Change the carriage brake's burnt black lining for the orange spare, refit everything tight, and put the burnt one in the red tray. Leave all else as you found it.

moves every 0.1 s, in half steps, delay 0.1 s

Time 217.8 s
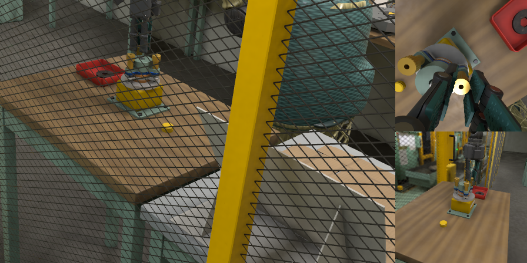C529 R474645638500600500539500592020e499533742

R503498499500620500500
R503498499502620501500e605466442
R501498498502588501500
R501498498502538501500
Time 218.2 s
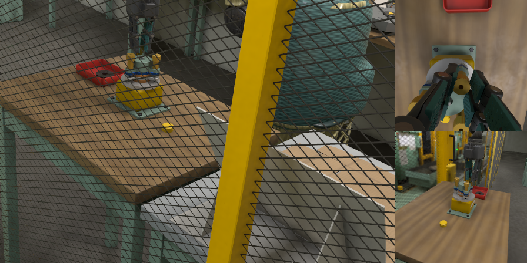C529 R474645638500600500595500530020e519526732

hold
R501498498500500500500
R501498498500498500515
R503498499500468500511
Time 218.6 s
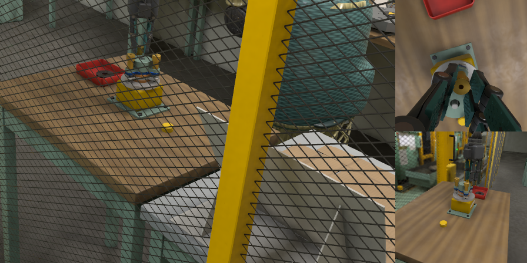C529 R474645638500600500598500521021e520526731

R502498501500420500500e433518541
R499500502500390500500e403530556
R497500501500380500500e394540555
R501500498500380500500e397544550
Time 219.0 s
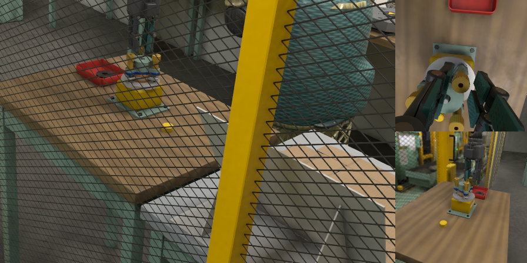C529 R474644638500600500568500573032e503532741

R501500498502380501500e401550543
R500500500502382501500
R500500500500380500500e414558534
R502500501500380500500
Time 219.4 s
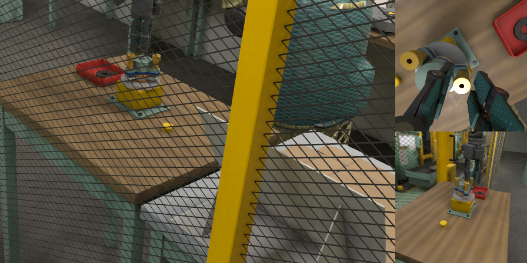C529 R474644637500600500485500599032e483543749

R500502500500382500500e423560523
R501500498500382500500
R500502500500384500500e435560514
R502500501500386500500
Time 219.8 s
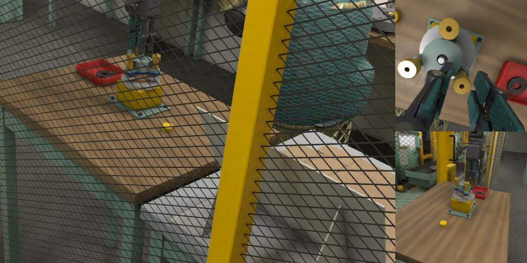C529 R474644637500600500414500551032e468555754

R502500501502386501500e449556507
R501500498502388501500
R501502498500390500500e458550503
R501500498500392500500
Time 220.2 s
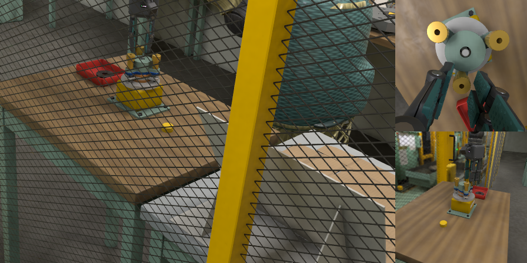C529 R474644637500600500405500469032e458566755

R500500500500392500500e465546500
R502500501502392501500
R500502500502392501500e471542498
R501500498500392500500
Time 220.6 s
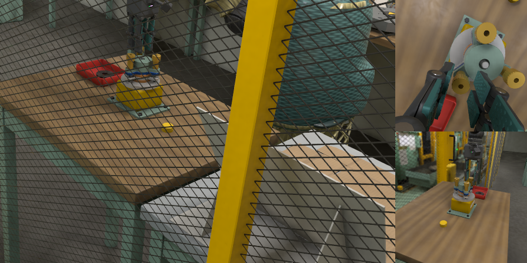C529 R474644637500600500457500410032e451575755

R501500498500390500500e475540499
R503500499500392500469
R502500501500448500500
R500500500500534500500e504492500
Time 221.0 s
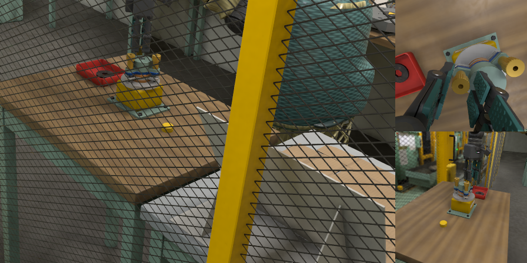C529 R474644637500600500531500405021e448582754

R501500498500592500500
R500500500500610500500e522464502
R500500500500610500500
R500500500500608500500e527462502
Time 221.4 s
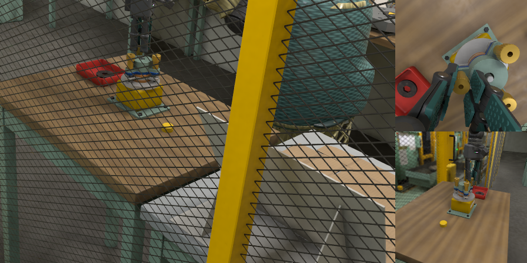C529 R474644637500600500468500405021e452575755

R500500500500608500500
R502500501500608500500e532458498
R503500499500608500500
R502500501500612500500e538452495
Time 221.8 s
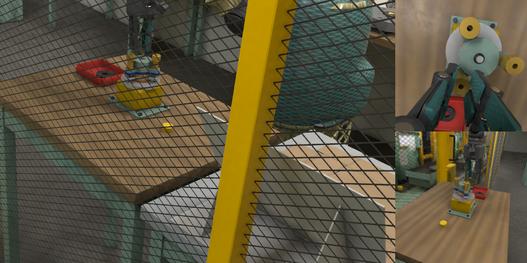C529 R474645637500600500409500458021e459566755

R503500499500612500500
R502500501501614498500e547448491
R503500499501614498500e551448489
R503500499500614500500
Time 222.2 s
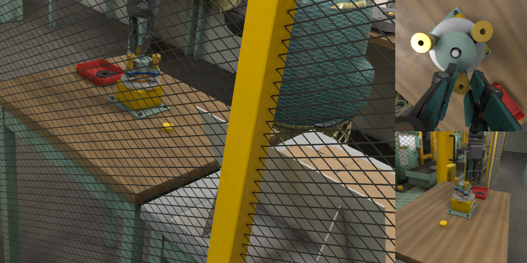C529 R474645637500600500408500540021e469555753

R503500499500616500500e564444483
R503500499500620500500
R503500499500620500500e577442474
R503500499500618500500
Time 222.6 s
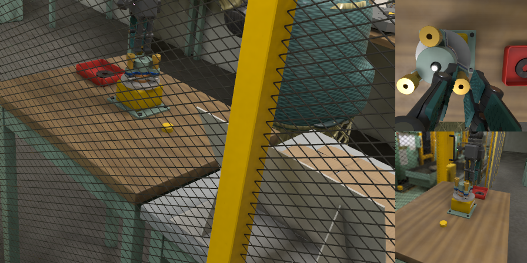C529 R474645638500600499473501596021e484542749

R503500499501618498500e588446462
R503500499503618499500e594450457
R503500499502620501500e600452451
R503500499502620501500
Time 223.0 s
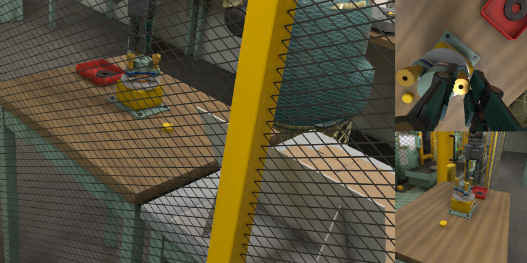C529 R474645638501600500557500582021e503532741

R503500499500620500500e605464442
R503500499502588501500
R503500499502540501500
hold
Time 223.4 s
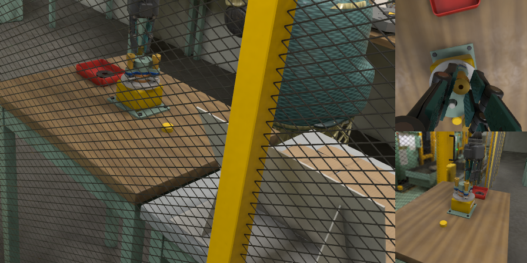C529 R474645638500600500597500522021e519527732

hold
R503500499500450500515e454512526
R503500499500400500510e411526551
R503500499500380500500e395536558
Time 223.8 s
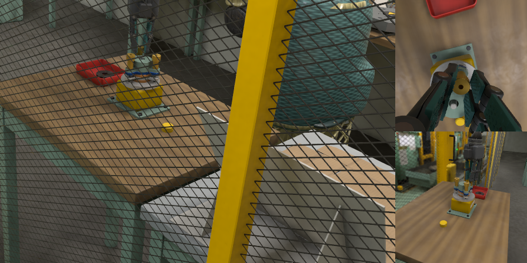C529 R474645638500600500590500544021e510529737

R503500499500378500500
R503500499500378500500e395550549
R503500499501378498500
R498500499501378498500e402560539
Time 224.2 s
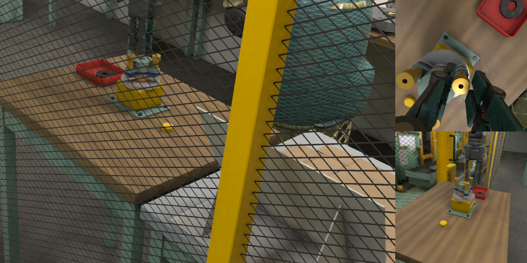C529 R474645638499600500522500598031e490538746

R498500499500380500500
R500500500500380500500e420562528
R503500499500380500500
R500500500501382498500e431562517
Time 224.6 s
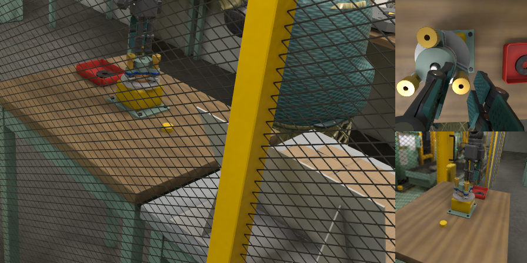C529 R474645638499600500437500578031e473551752

R500500500500386500500
R500500500500388500500e447556510
R503500499502386501500
R501500498500388500500e456552504
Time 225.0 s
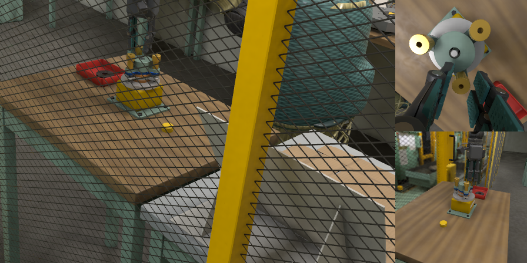C529 R474644638500600500400500503031e461563754

R501500498500390500500
R500502500500390500500e464546502
R500500500500390500500
R500500500500392500500e471544498
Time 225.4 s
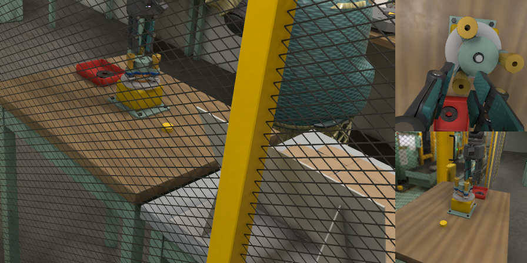C529 R474645637500600500430500428031e453573755

R502500501502392501500
R501502498500392500500e474540496
R501500498500390500500
R500500500500406500469e480534498
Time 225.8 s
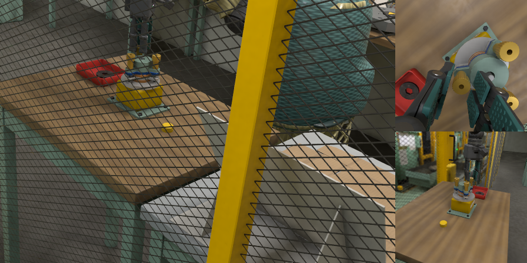C529 R474645637500600500504500400031e448581754

R502500501500482500500
R501500498500564500500
R501500498500602500500e520466502
R501500498500610500500
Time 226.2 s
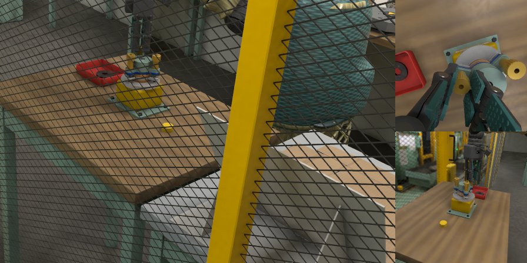C529 R474645637500600500500500400020e449579755

R501498498500610500500e525462501
R501498498500612500500
R501498498500610500500e529458499
R503498499500608500500
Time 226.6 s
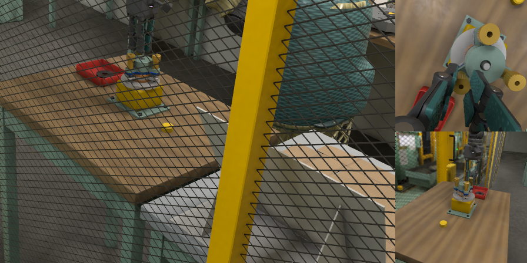C529 R474645637500600500427500431020e455570755

R501498498500610500500e535454496
R501498498500612500500
R501498498500612500500e544452494
R501498498500616500500
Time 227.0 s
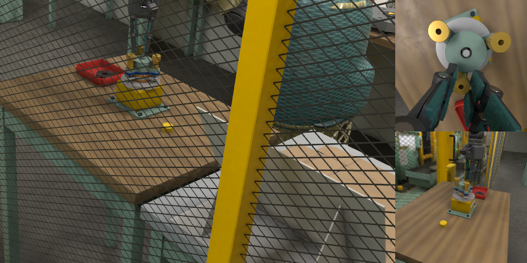C529 R474645637500600500400500507020e463560754

R501498498500614500500e554446488
R503498499500616500500
R503498499500618500500e565442481
R503498499500620500500
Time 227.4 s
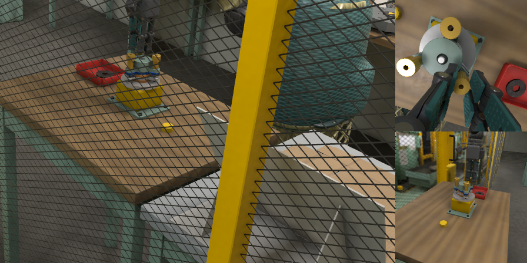C529 R474645638500600500440500580020e476548751

R503498499501620498500e578442472
R503498499500620500500e582444468
R503498499500620500500
R503498499500618500500e595448455
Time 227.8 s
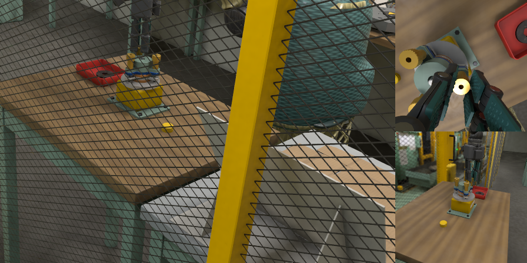C529 R474645638500600499525500597020e493536745

R503498499502620501500e597454451
R503498499502620501500
R503498499500612500500e600468444
R501498498502570501500
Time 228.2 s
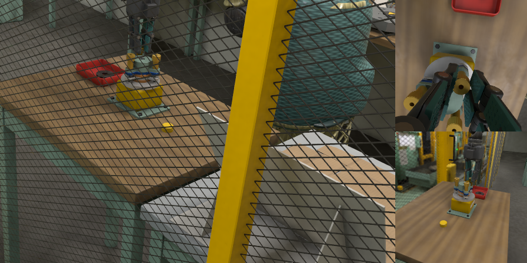C529 R474645638500600499591500541020e514528735

R501498498502524501500
hold
hold
R503498499500494500514
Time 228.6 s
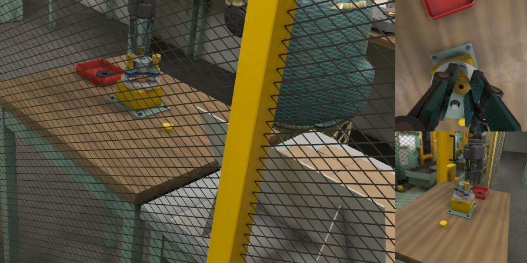C529 R474645638500600500598500521020e517527732

R503498499500484500511
R503498499500444500500e450514528
R500500500500404500500e413528548
R496502502500384500500
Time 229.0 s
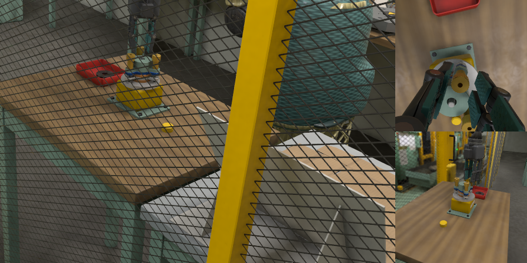C529 R474644637500600500588500547034e508530738

R499502502500380500500e398546548
R503500499502382501500e401552543
R501500498502382501500
R498500499500382500500e415558533
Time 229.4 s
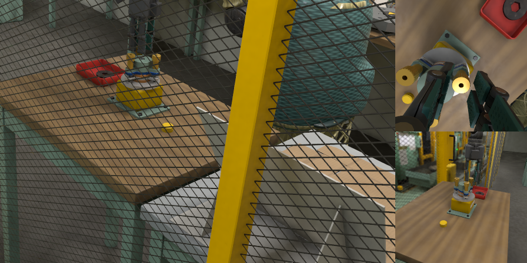C529 R474645638500600500518500598031e487540747

R500500500500390500500
R500500500500432500500
R501500498500474500500
Re492506502
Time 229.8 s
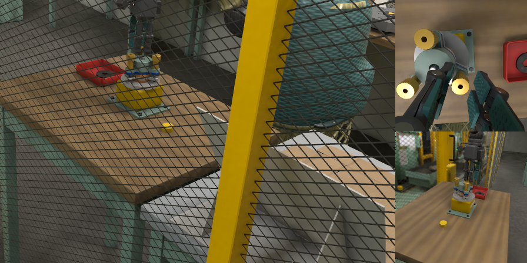C529 R473645638500600500456500590031e477547751

hold
hold
hold
R503498499
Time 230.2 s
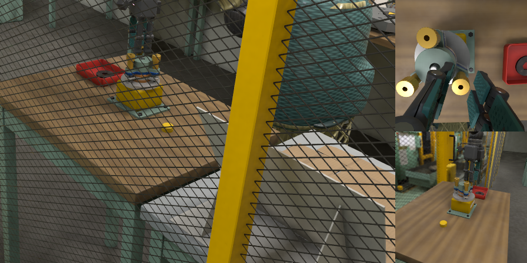C529 R473645637500600500455500590031e477548751

R503498499
hold
hold
R502500501500508500469
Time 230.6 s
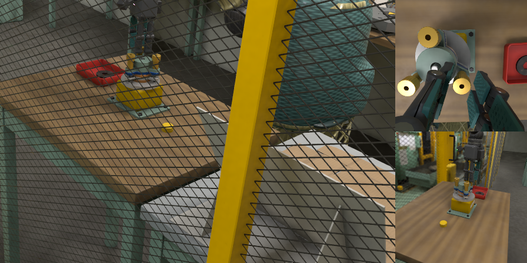C529 R474645637500600500456500590031e477548751

R502500501500516500500
R501500498500526500500
R501500498500534500500
R501500498500538500500e520484494
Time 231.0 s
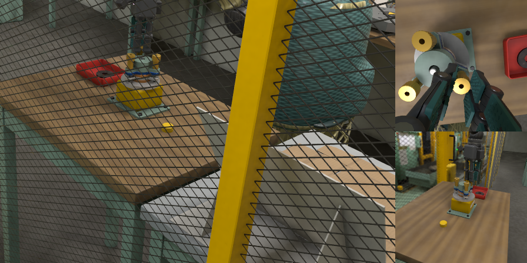C529 R474645638500600500472500596021e481545750

R503498499500538500500
R503498499500538500500
R503498499500536500500
R503498499500536500500e524484491
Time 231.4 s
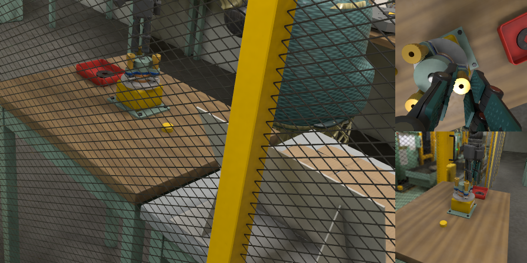C529 R474645637500600500500500600021e486541748

R503498499500538500500
R503498499500538500500
R503498499500538500500
R503498499500538500500e525484489
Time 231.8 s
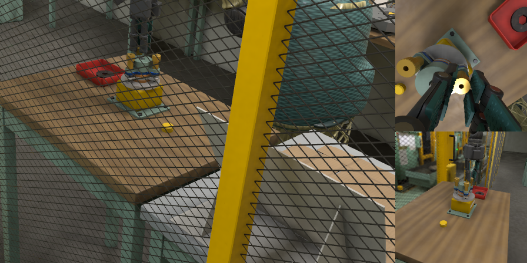C529 R474645637500600500528500596021e492537745

R503498499500536500500
R503498499500536500500
R503498499500538500500
R503498499500538500500e529486487
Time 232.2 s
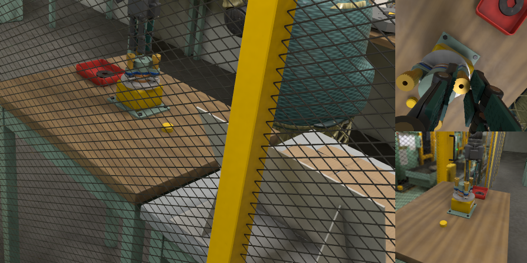C529 R474645637500600500553500585021e498534743

R503498499500538500500
R503498499500538500500
R503498499500536500500
R503498499500526500500
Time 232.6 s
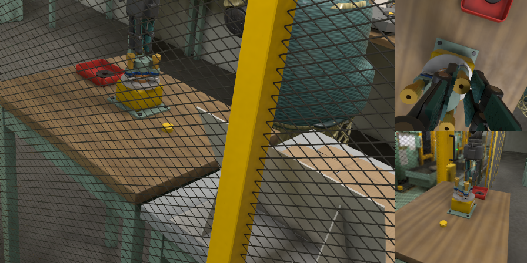C529 R474645637500600500574500567021e504531740

R503498499500518500500e513496494
R503498499500514500500
R503498499500512500500
R503498499500512500500
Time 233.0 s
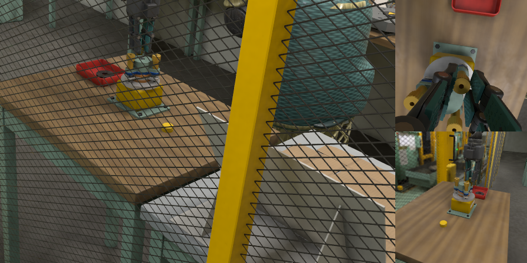C529 R474645637500600500581500558021e507530738

R503498499500514500500
R503498499500514500500
R503498499500512500500
R503498499500512500500
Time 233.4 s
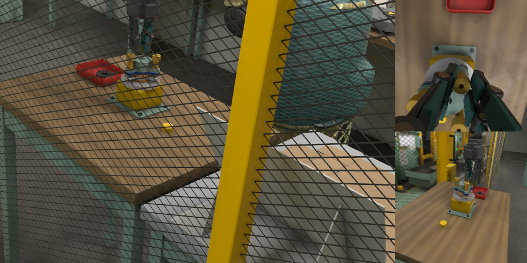C529 R474645637500600500586500551021e509529737

R503498499500512500500
R503498499500514500500e508496495
R503498499500514500500
R503498499500514500500
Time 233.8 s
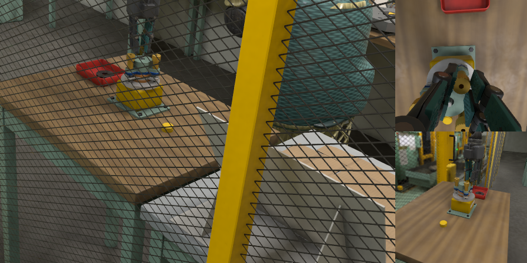C529 R474645637500600500591500542021e511528736

R503498499500512500500
R503498499500512500500
R503498499500514500500
R503498499500514500500
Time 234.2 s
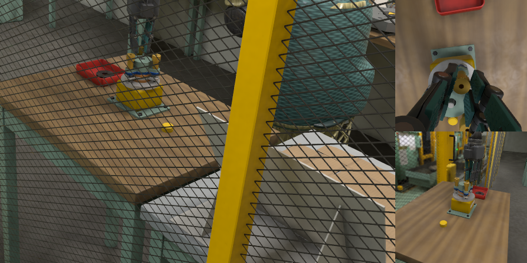C529 R474645638500600500594500534021e514528734

R503498499500514500500
R503498499500514500500
R500500500500498500500
hold
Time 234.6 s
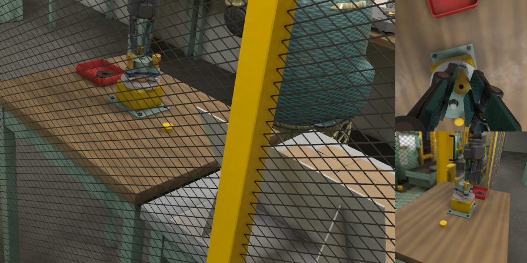C529 R474645638500600500596500528021e516527733

hold
hold
hold
R501500498500512500500
R501500498500524500514
